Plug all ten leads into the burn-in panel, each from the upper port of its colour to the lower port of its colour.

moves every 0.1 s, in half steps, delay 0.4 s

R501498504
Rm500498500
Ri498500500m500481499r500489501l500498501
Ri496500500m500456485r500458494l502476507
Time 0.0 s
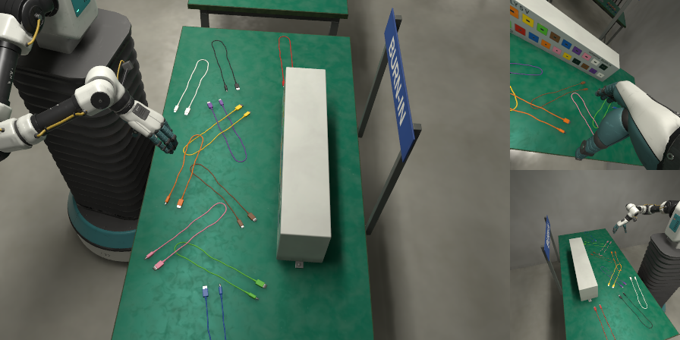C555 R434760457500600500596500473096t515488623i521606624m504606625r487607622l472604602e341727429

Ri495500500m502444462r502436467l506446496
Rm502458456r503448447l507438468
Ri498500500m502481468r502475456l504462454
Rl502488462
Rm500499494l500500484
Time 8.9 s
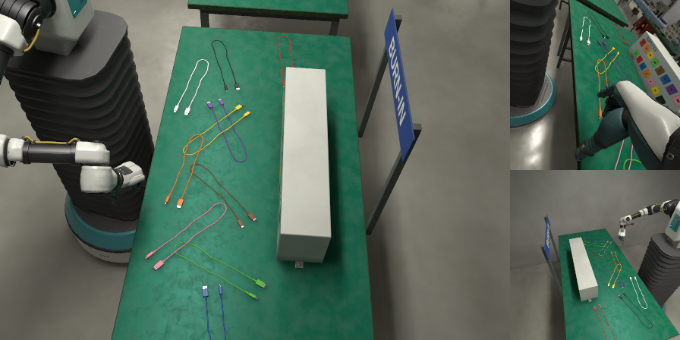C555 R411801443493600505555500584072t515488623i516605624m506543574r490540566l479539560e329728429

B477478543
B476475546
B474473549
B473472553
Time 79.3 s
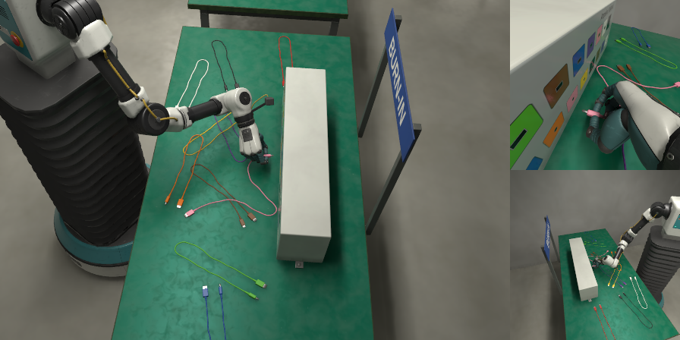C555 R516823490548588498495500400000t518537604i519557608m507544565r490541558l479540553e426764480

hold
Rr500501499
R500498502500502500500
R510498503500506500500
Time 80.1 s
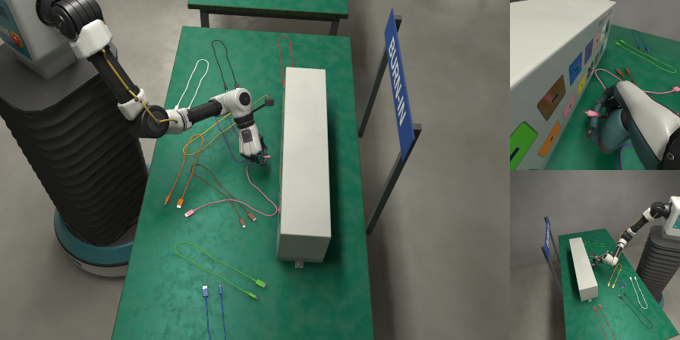C555 R516822488547588498495500400000t518537604i519557608m507545563r490542556l478542551e426762476

R514496501
R508496500500500498500
R504496500
R504496502500504500500
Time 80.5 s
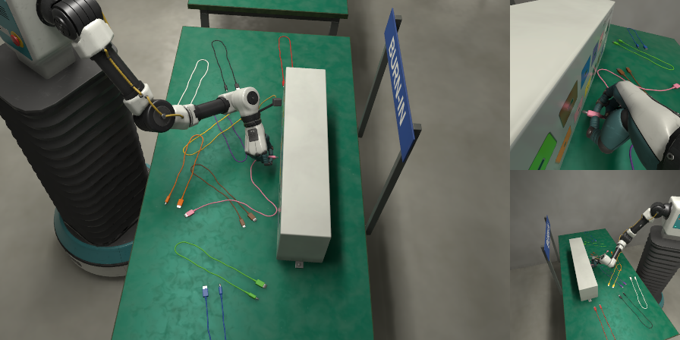C555 R521822488547588495488500401000t518537604i519557608m507545563r490543556l478542551e430762482

R504496504500506500500t501506498i502492495
R504496502498500496500t501507497i502490494
R504498500498492492500t502509496i502489493
R504496500500492496500t502510495i501487492
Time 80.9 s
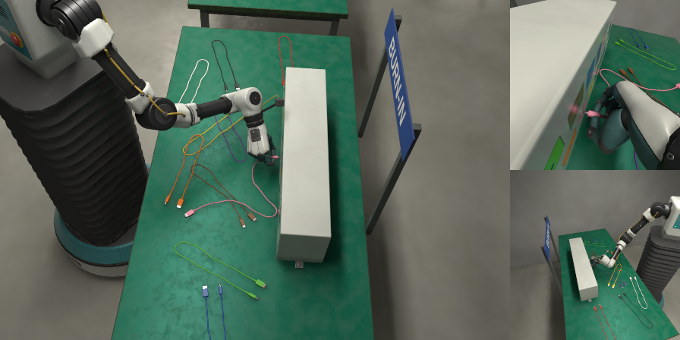C555 R522822488547588495488500401000t517537604i519557608m507545563r490543556l478542551e431762483

R504494502500496502500t502512494i501486491
hold
Rt503514493i500484490
Ri502484490
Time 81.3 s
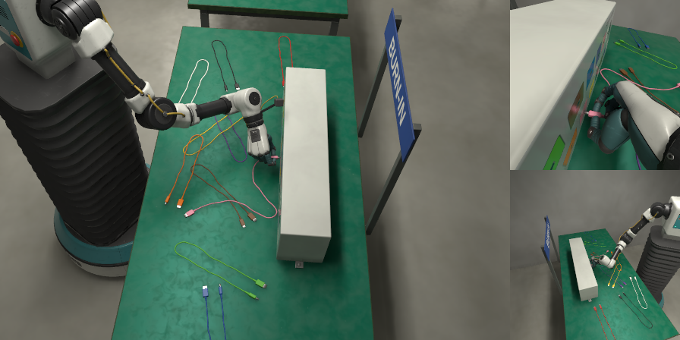C555 R523822488549587495489500401000t517537604i521557608m507545563r490543556l478542551e431763484

hold
hold
R498496502t505518490i504480486
R494496502t505519489i504479485
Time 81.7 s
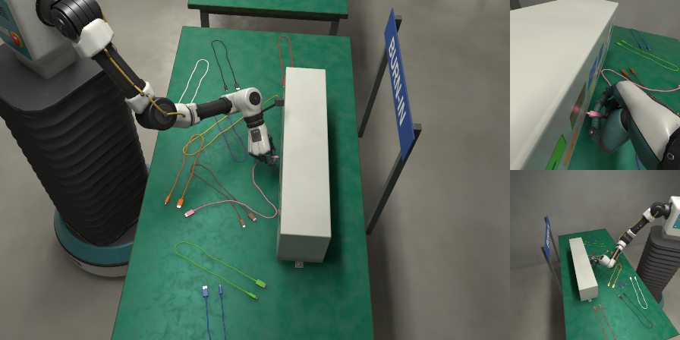C555 R523822488548588495490500401000t515537604i519557608m507545563r490543556l478542551e431762484

R494498500500502500500t505518490i504481486
R494500496t504514492i503485489m500501499r500501499l500501499
R496498498500502500500t504510495i503488492m500501498
Rt504508496i502490493m500501499
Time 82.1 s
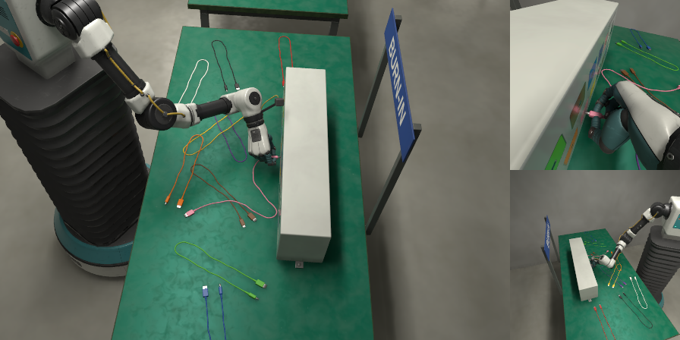C555 R523822488548587495490500401000t516537604i519557608m507545563r490543556l478542551e431762484

hold
Rt503509496m500500501l500499500
hold
hold
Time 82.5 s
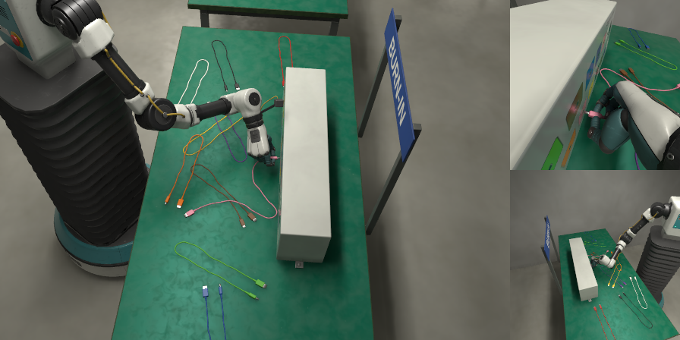C555 R522822487548588494488500401000t516537605i518556608m507545562r490543555l478543550e431762483

R502496502
R504496502
R506498502
hold
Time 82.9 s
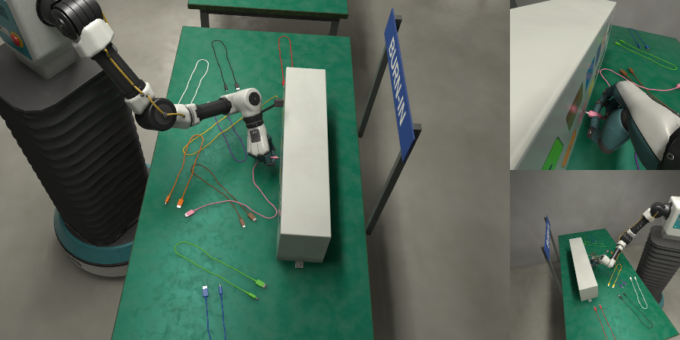C555 R522822487548588494488500401000t517536605i519556608m507546562r490543555l478542550e431762483

Rt503512495i502488493
Rt503514493i502486491
Rt503516492i503485490
Rt504517490i503483488
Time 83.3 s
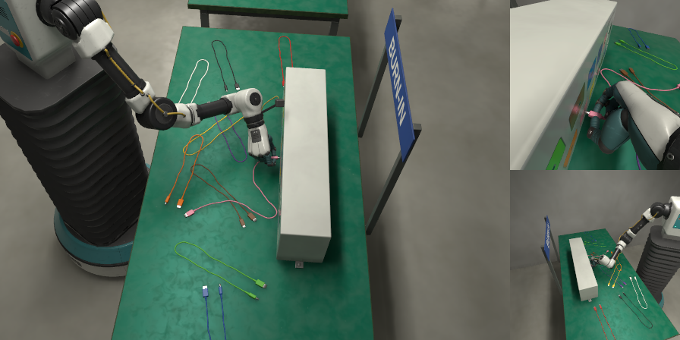C555 R523822487548588494488500401000t517537605i519556608m507546562r490543555l477542550e431762484

R502494502t504519488i503481486
Rt504520487i504480485
R496494502
R492496502
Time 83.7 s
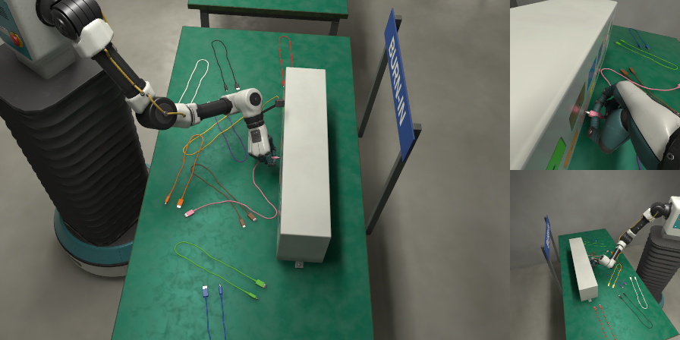C555 R523822487548588494488500401000t517537605i519556608m507546562r490543555l477542550e431762484

R492500500t505519488i504481486
R496504500t504515491i503485490m500500499
Rt503511494i502489493r500501499l500501499
R502498502t503509496i502491495l501501500
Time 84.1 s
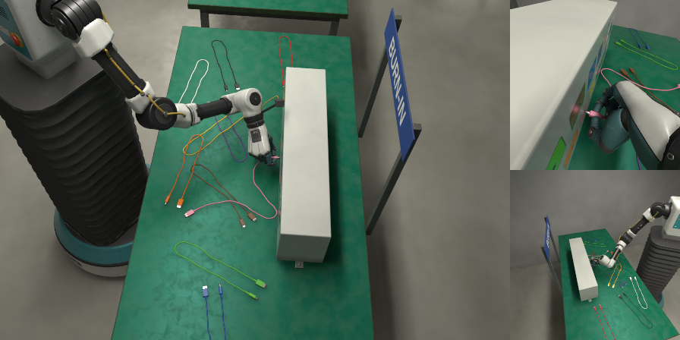C555 R523822487548587494488500401000t516537605i519556608m507546562r490543555l477542550e431762484

R504496500l501500500
R504496500m500500501r500499501
hold
hold
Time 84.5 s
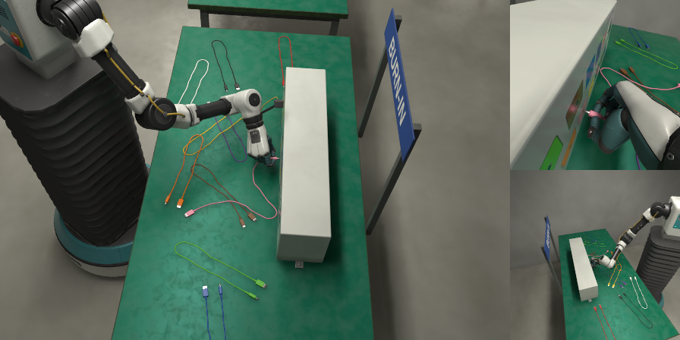C555 R523823487548588494488500401000t517537605i519556608m507546562r490544555l477542550e431763484

R500496502t502511494i500488493l500500501
R500498500t502514492i501486491
R502498500t502515491i500484489
R504496502t503517489i499483487
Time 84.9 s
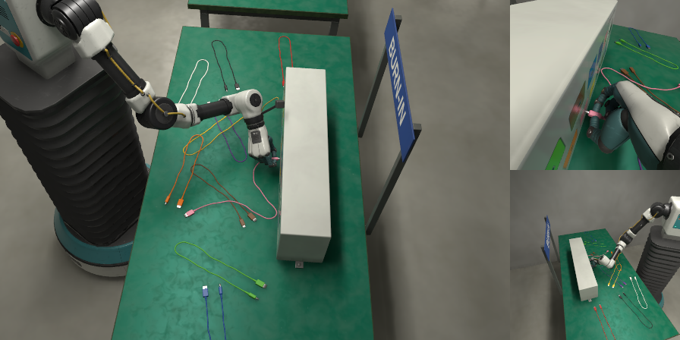C555 R523823487548588494488500401000t518537605i520556608m507546562r490543555l478542550e431762484

R502496502t504514492i501486491
Rt504510495i501490494m500500499r500501499l500500499
Rt504512493i502488493
Rt504515491i503486491l501500500
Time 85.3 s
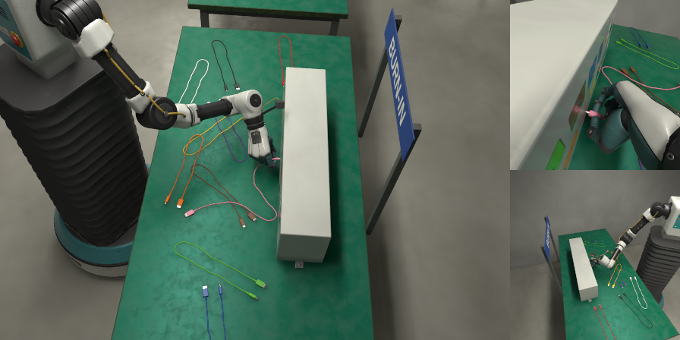C555 R523823487548587494488500401000t517537605i520556608m507546562r490543556l478542551e431762484

Rt504517490i504484490m500500501
Rt504518489i503483489r499499501
R502496500t504520487i504482487
R502494500t505521486i505481487
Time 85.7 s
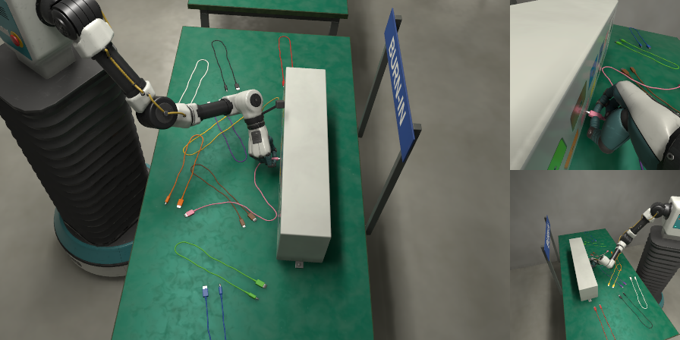C555 R524823487548587494488500401000t517537605i519556608m507546562r490544555l478542550e431762485

R502492500i504481487
R502490500
R504490500
R504488500
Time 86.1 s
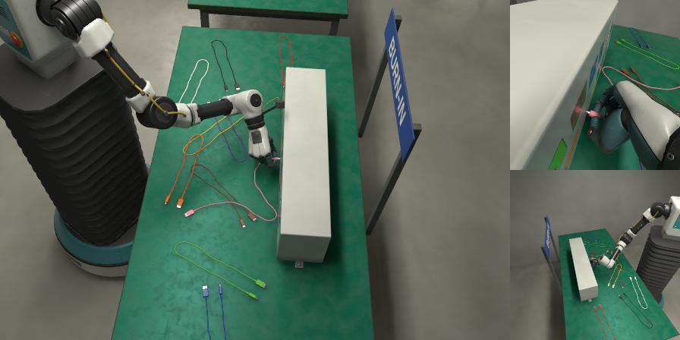C555 R524823487548587494488500401000t517537605i519556607m507546563r490543556l478542551e431762485

R506488500
R506490500
hold
hold
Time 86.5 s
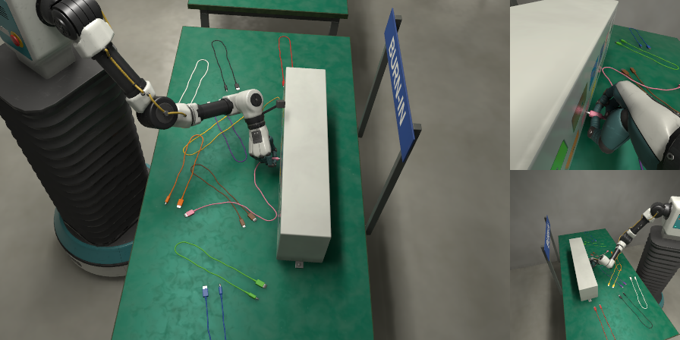C555 R524823487548588494488500401000t517537605i519556608m507546563r489543556l478542551e432762485

R506490500t506523484i505478484
R506488500t506524482i506477482
R506486500t506525481
R506486500i506476481
R506486500
hold
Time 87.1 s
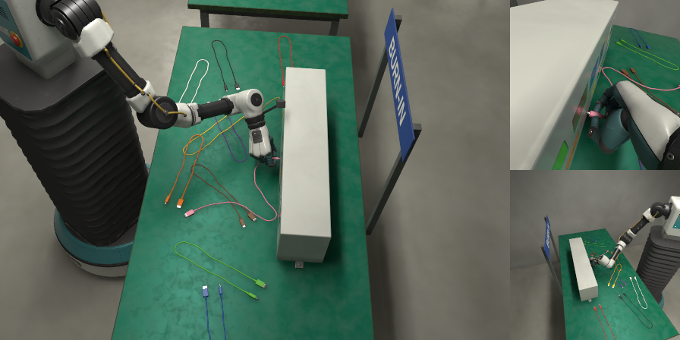C555 R524823487548588494488500401000t516538605i519556608m507546563r489543556l478542551e432762485

hold
R506488500500500504500
R504490500501500512500
R506490500501500516500
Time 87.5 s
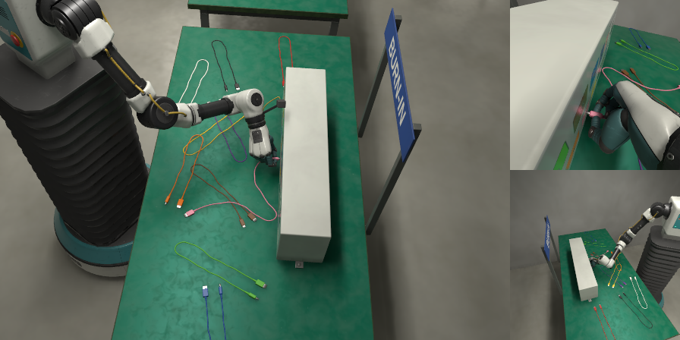C555 R524822487547588495488500401000t516538605i518556608m507546563r489543556l478542551e432762484

R506492500501500516500
R506492500499500512500
R504494500500500508500
hold
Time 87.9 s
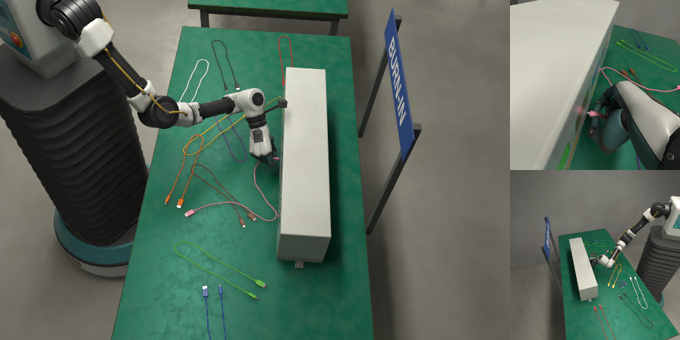C555 R524822487544590495488500401000t516538605i518556608m507546563r489543556l478542551e433761485

hold
R506494500500500502500
R506494500500500504500
R508494500500500504500
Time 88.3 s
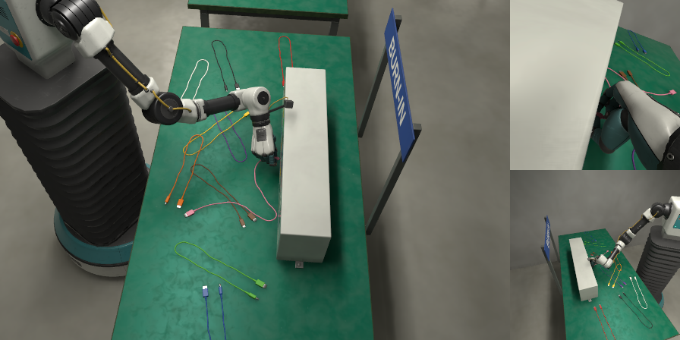C555 R524822487536593495488499401000t516538605i518556608m507546563r489543556l478542551e436760487

R508496500500500504500
hold
R508496500500500500500
hold
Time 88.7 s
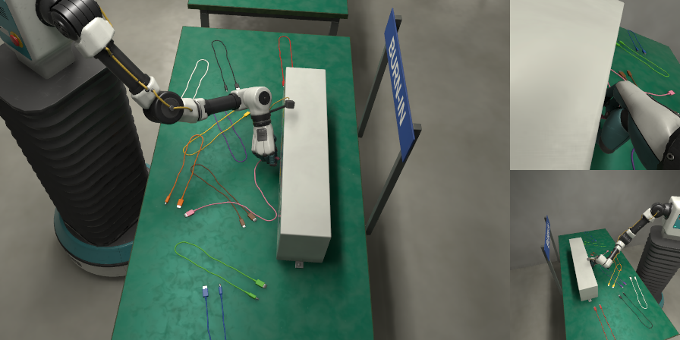C555 R524822487534594495488499401000t516538605i519556608m507546563r489543556l478542551e436760488

hold
R508494500500500506500
R510492501501500512500
R510492503502506508500
